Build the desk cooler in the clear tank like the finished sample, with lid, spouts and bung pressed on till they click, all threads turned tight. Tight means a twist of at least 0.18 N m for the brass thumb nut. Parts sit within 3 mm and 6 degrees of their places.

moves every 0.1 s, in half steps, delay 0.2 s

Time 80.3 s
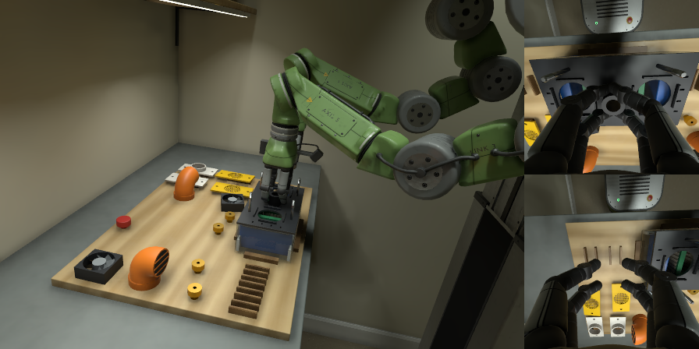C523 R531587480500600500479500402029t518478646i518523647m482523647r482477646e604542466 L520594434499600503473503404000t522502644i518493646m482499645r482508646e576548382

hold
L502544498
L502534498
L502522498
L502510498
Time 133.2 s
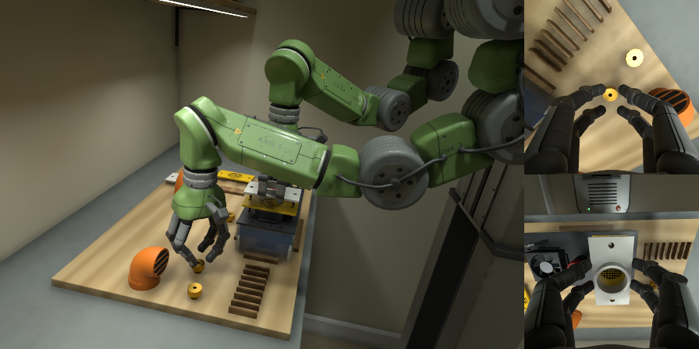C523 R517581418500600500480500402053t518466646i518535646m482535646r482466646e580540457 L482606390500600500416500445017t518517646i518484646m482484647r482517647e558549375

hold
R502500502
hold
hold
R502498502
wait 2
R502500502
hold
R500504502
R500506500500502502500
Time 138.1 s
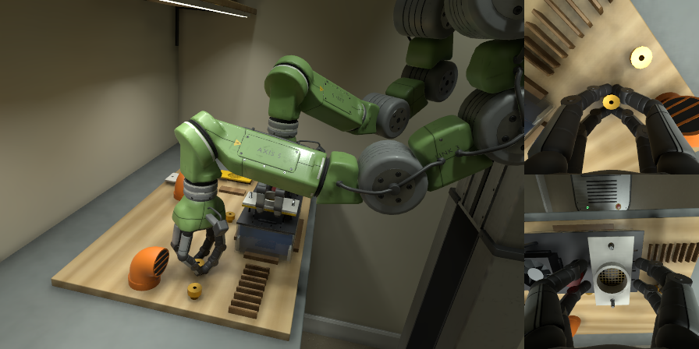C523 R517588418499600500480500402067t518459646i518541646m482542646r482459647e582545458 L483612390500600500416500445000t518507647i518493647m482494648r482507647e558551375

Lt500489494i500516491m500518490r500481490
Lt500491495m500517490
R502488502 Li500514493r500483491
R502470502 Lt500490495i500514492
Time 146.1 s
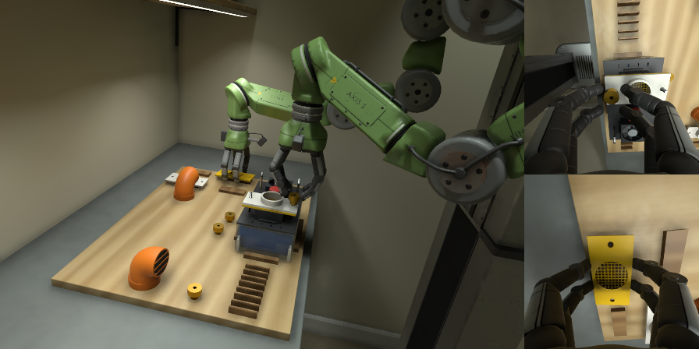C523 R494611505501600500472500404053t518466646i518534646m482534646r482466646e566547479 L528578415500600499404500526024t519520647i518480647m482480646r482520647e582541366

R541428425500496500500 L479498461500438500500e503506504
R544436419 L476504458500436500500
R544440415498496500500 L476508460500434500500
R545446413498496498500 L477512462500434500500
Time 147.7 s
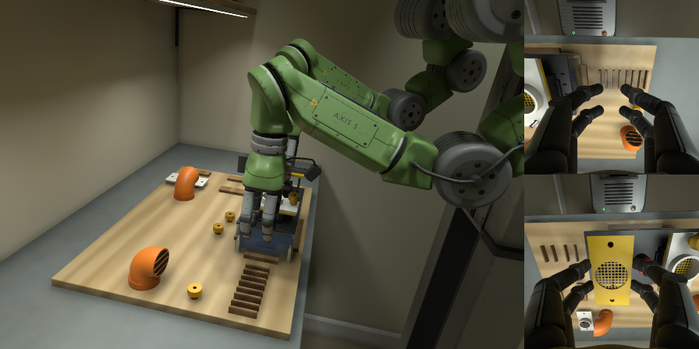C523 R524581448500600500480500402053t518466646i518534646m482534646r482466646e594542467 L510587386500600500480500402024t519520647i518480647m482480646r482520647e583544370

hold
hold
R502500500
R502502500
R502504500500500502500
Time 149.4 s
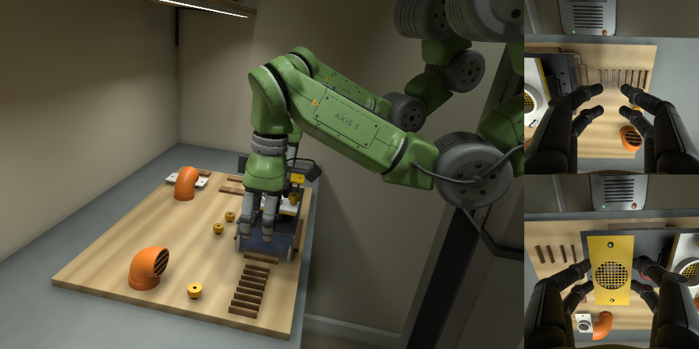C523 R524585448498600501480501402053t518466646i518534646m482534646r482466646e596544467 L510587386500600500480500402024t519520647i518480647m482480646r482520647e583544370

hold
R502508500
R502516500
R502518500
R502516502
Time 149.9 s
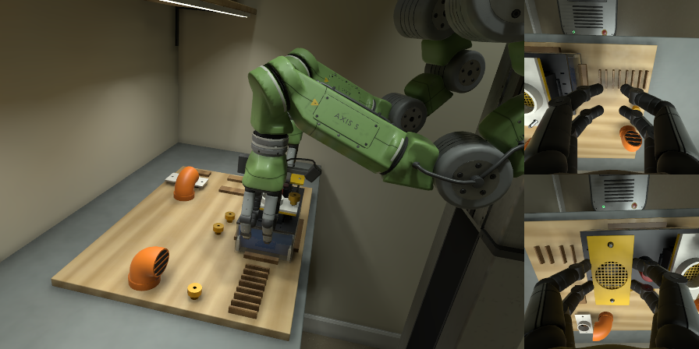C523 R524586448498600501480501402053t518466646i518534646m482534646r482466646e596545467 L510587386500600500480500402024t519520647i518480647m482480646r482520647e583544370

R502510502
R502504500
hold
hold
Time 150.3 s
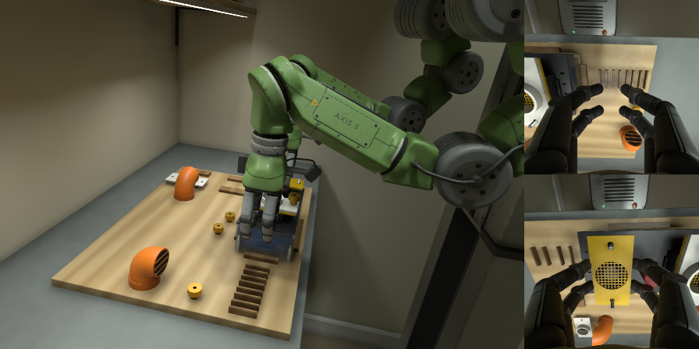C523 R524589448498600501480501402053t518466646i518534646m482534646r482466646e596547467 L510587386500600500480500402024t519520647i518480647m482480646r482520647e583544370

Rt500508499i500488498m500487498r500513498 L492490526t500497500i500503500m500502501r500497500
Rt500503500i500496500m500496500r500505500 L485478553t500497499i500504499m500503499r500496499
Rt500499500i500501500m500501500r500499500 L476470582t500493498i500510497m500509497r500490497
R502498500t500499500i500501500m500501500r500499500 L473468596t500499500i500502500m500502500r500498500e440486525
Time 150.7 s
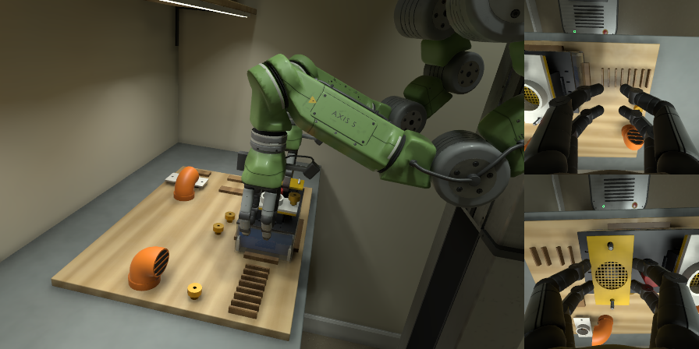C523 R524589448498600501480501402053t518465646i518534646m482534646r482465646e596547467 L509586390500600500480500402021t519518647i518481647m482481647r482518647e582543370

R502484502t500498500i500502500m500502500r500498500 L471474607t500496499i500505499m500506499r500495499e433492534
R503470506t500498500i500502500m500502500r500498500 L469482609t500502501i500497502m500497502r500503502
R506468519t500495500i500505500m500505500r500495500 L469496607i500497501r500503501
R511478539i500505500m500505500 L470510605
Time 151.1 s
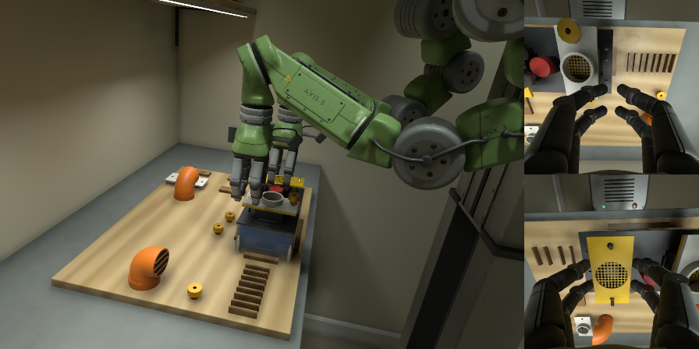C523 R524586449498600501480501402059t518463646i518537646m482537646r482463647e596545467 L502580413500600499480499402011t519514646i518487646m482487645r482513646e566539377

R514488565 L473534598
R520500586500500498500 L475556588
R521512596 L482582566
R521516594500500498500 L487594543
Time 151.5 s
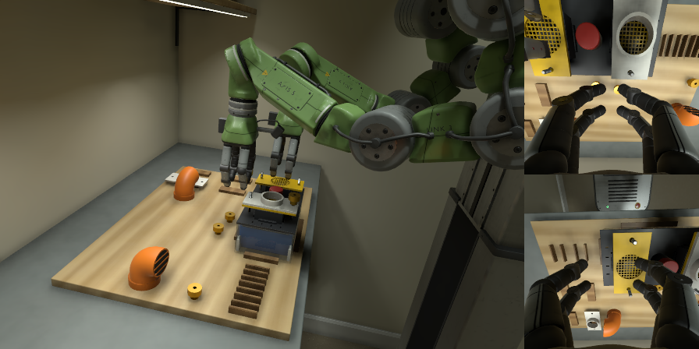C523 R526583459498600501480500402067t518459646i518541646m482541646r482459647e599543468 L497585431501600499480499402017t519516647i518484647m482484647r482516647e557539385

R518516578 L494588521
R515514560 L497568507
R508510533 L500538498
R504504511 L501514496
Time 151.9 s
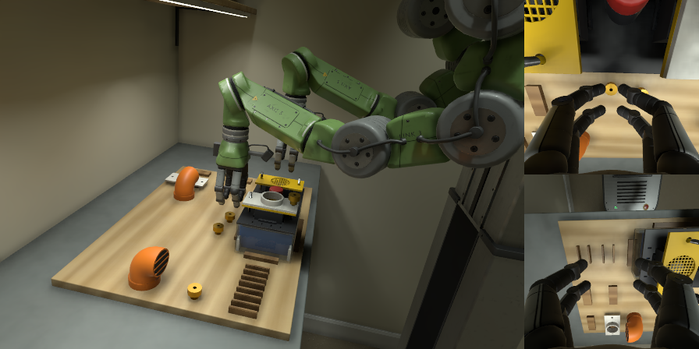C523 R529586477500600499480499402067t518458646i518542646m482542646r482459647e603543467 L494602440501600499480499402017t519516647i518484647m482484647r482516647e553545391

R502498500500500500500
R502498498
hold
hold
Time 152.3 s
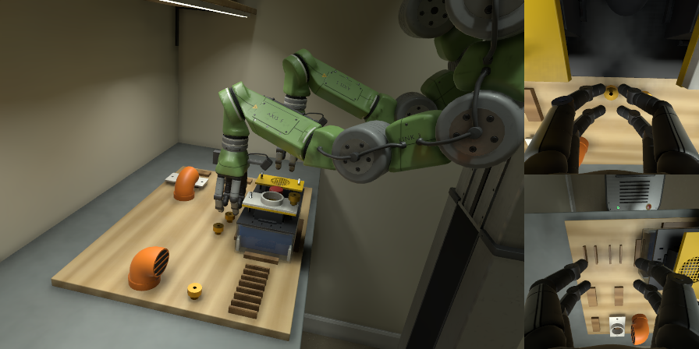C523 R530587480500600499480499402067t518458646i518542646m482542646r482459647e604543466 L494605440500600500479500402017t519516647i518484647m482484647r482516647e553547391

hold
hold
R502498498
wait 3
L502512500
L504524499500498500500
L504530499
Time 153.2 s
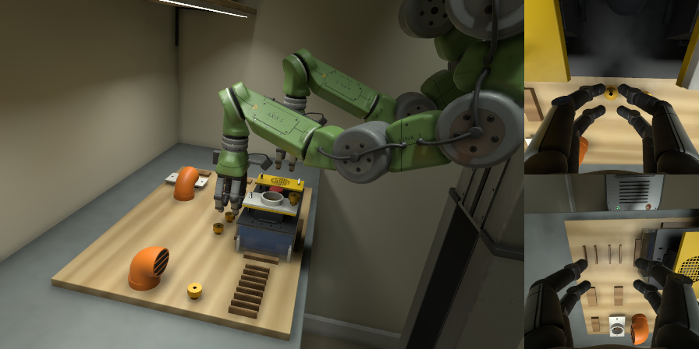C523 R530587480500600499480499402067t518458646i518542646m482542646r482459647e604543466 L494606440500600500479500402017t519516647i518484647m482484647r482516647e553547391

L502526500
L502516500
hold
hold
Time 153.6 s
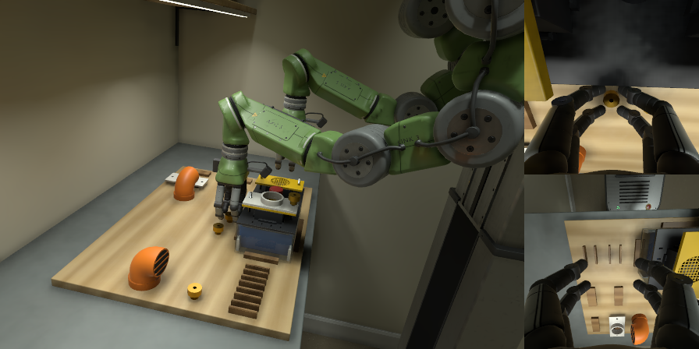C523 R530587480500600500480499402067t518458646i518542646m482542646r482459647e604543466 L494611440500600500480500402017t519516647i518484647m482484647r482516647e553549391

hold
L502498498
hold
L502498498
L502498498
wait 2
Lt500495500i500505500m500506500r500495500
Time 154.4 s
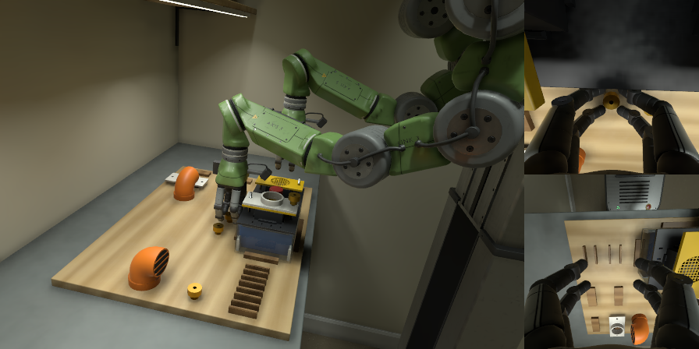C523 R530587480500600499480499402067t518458646i518542646m482542646r482459647e604543466 L494612440500600500480500402017t519516647i518484647m482484647r482516647e554549391

hold
Lt500495500i500505500m500506500r500495500
Lt500495500i500505500m500506500r500495500
Lt500495500i500505500m500506500r500495500
Lt500495500i500505500m500506500r500495500
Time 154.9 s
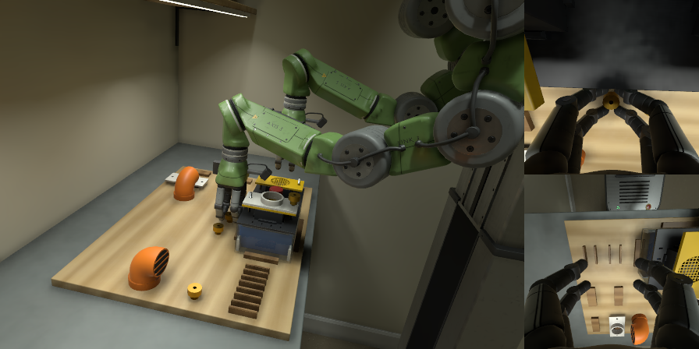C523 R530587480500600499480499402067t518458646i518542646m482542646r482459647e604543466 L494612440500600500480500402007t519511647i518489647m482489647r482511647e554549391

Lt500499500i500502499m500503499r500498499
Lt500494497i500509496m500509495r500491496
Lt500489494i500516492m500517491r500484492
Lt500487494i500518491m500519490r500481491
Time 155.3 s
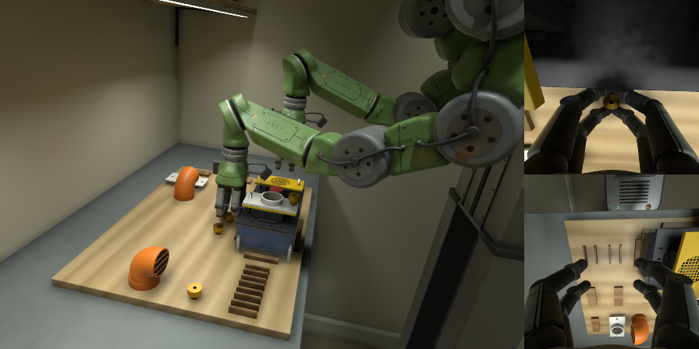C523 R530587480500600499480499402067t518458646i518542646m482542646r482459647e604543466 L494612440500600500480500402000t519507647i518493647m482494647r482508647e554549391

Li500518491
Lm500519490
Li500516492r500483491
Lt499489494
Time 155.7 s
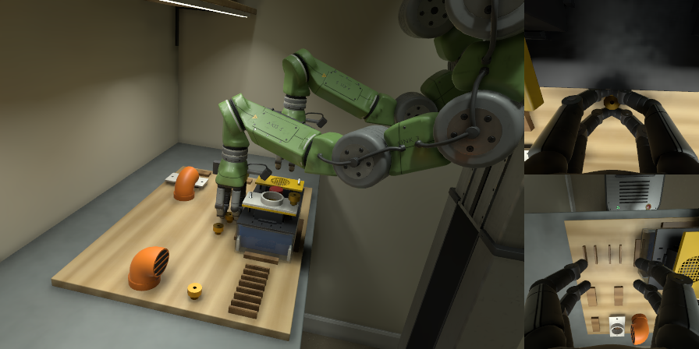C523 R530587480500600499480499402067t518458646i518542646m482542646r482459647e604543466 L494612440500600500480500402000t519503645i518497645m482498645r482504645e554549391

hold
hold
L502486498i500517491m500517491
L502464498t500490495i500515492m500515492r500484492
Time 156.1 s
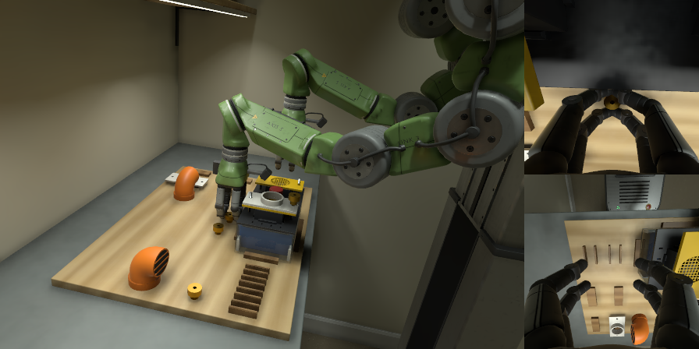C523 R530587480500600499480499402067t518458646i518542646m482542646r482459647e604543466 L494612440500600500480500402000t519504646i518496645m482498645r482505646e554549391

L502436498500498500500
L503412495500494500500
L508400488500478500500t499488494i500517491m500517491r500482490
L514400477500454498500t499487493i500519490m500520489r500480489
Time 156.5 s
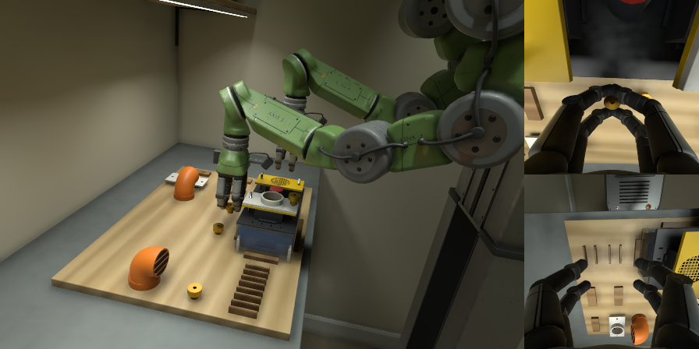C523 R530587480500600499480499402067t518458646i518542646m482542646r482459647e604543466 L494603440500600500481500402000t519504646i518497645m482498645r482505646e554547390

L519416468500432498500t499485492i500521488m500522487r500477487
L522438464500420498500
L523458459500416498500e522482478
L523470457500414498500e520500478
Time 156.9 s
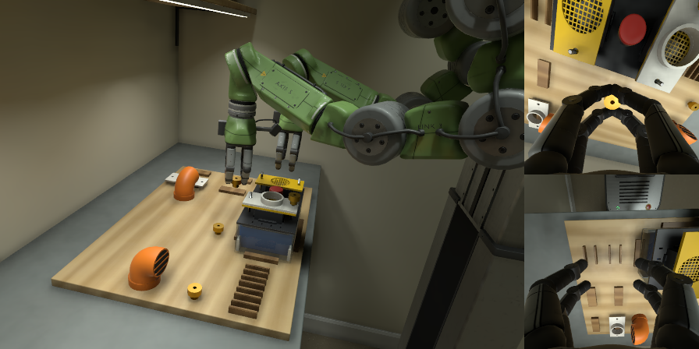C523 R530587480500600499480499402067t518458646i518542646m482542646r482459647e604543466 L497584435500600500518500402000t519504646i518497645m482498645r482505646e556538388

L523480459500414498500e520510478
Re500494500 L523488459500414498500e522510478
L523496459498414498500e524508477
L523500461498416498500e526504477
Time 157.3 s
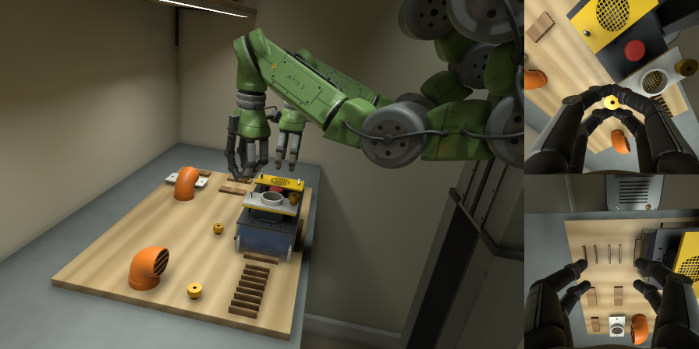C523 R530587480500600499480499402067t518458646i518542646m482542646r482459647e603543466 L502578427500600501572500430000t518504646i518497645m482498645r482505646e561537383

L519502470500436500500e521504482
L510500486500468500500e511502492
Lt500487493i500518490m500518490r500480489e500500500
Lt500489495i500515493m500515493r500484492
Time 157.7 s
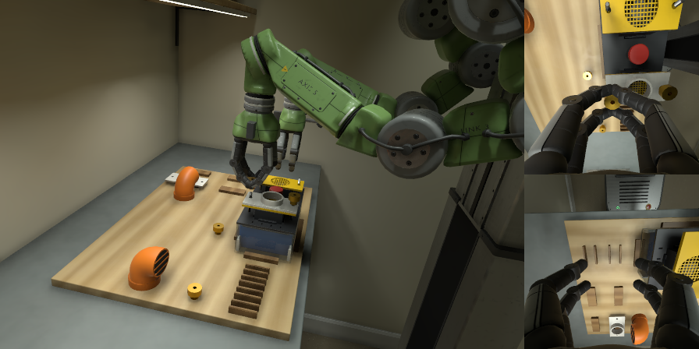C523 R530587480500600500480499402067t518458646i518542646m482542646r482459647e604543466 L506578420500600500597500475000t518504646i518497645m482498645r482505646e566538378

L502500500
Lm500515492
Lt500489494i500515492
L502502500m500515492
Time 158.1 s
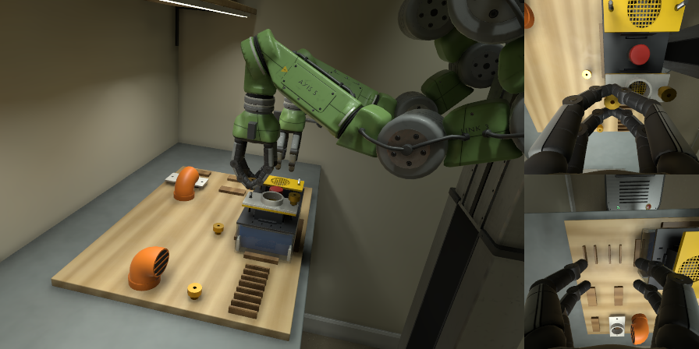C523 R530587480500600500480499402067t518458646i518542646m482542646r482459647e604543466 L506578420501600500597499476000t519504646i518497646m482498646r482505646e566538378

L500506502r500483492
L500510502t499489494i500516492m500516491r500482491
L500516502
L500514500
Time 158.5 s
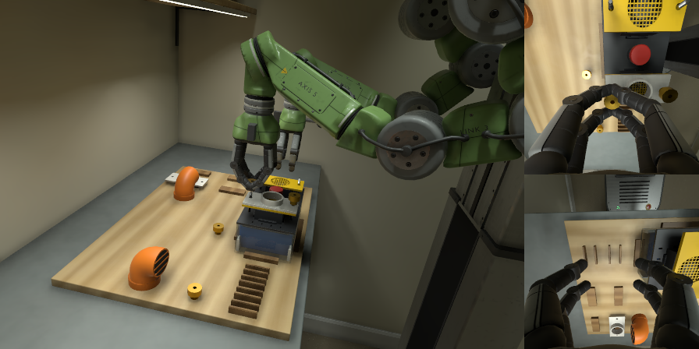C523 R530587480500600500480500402067t518458646i518542646m482542646r482459647e604543466 L506579420501600500597499476000t519503646i518497645m482498646r482505646e566539378

hold
Lm500515492r500483491
hold
hold
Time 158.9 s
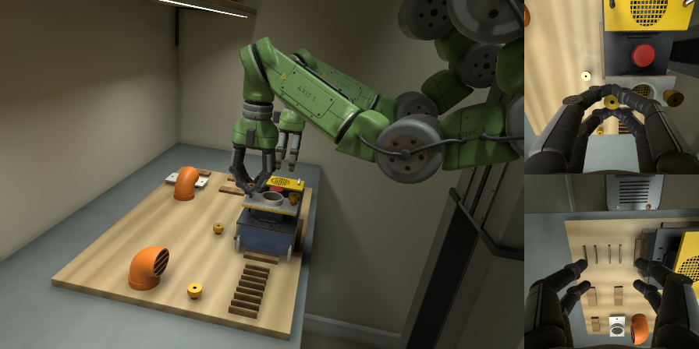C523 R530587480500600500480499402067t518458646i518542646m482542646r482459647e604543466 L505582420501600500597499476000t519504646i518496646m482498646r482505646e566540378

hold
hold
L502500502
hold
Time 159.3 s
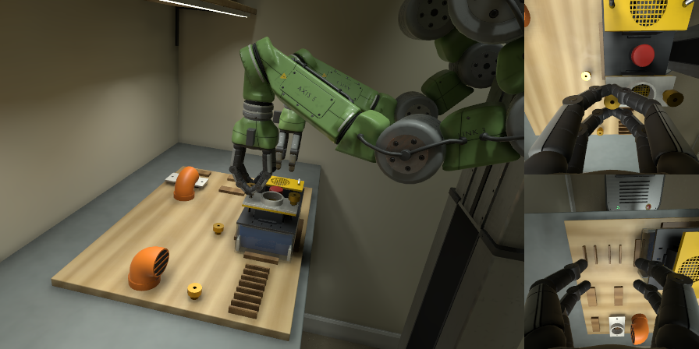C523 R530587480500600500480499402067t518458646i518542646m482542646r482459647e604543466 L505582420500600500597499476000t519504646i518496646m482498646r482505646e566540378

hold
hold
L502506500
L502510500
